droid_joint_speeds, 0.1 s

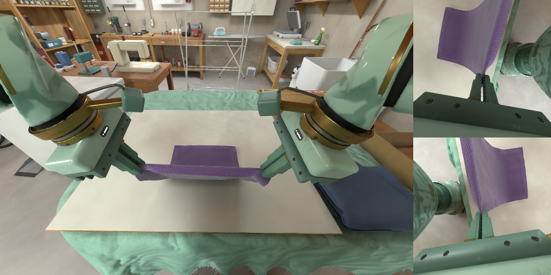R joints 113 48 -71 138 140 -106 35, 350 -123 1065, 16 25 -95, 99 2 17, 3. L joints 98 47 -55 138 146 -123 45, 357 141 1065, 17 -24 -96, -99 -1 -17, 6. Torso joints 258. Base. Head 0 42. Camera 184 0 1299, 74 0 -67, 0 -100 0

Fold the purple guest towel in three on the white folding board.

[0.06, 0.08, 0.10, 0.02, 0.08, 0.02, -0.04, 0.99, 0.16, 0.00, -0.01, -0.07, 0.14, -0.01, 0.00, 0.94, 0.000, 0.000, 0.000, 0.00, 0.00, 0.00]
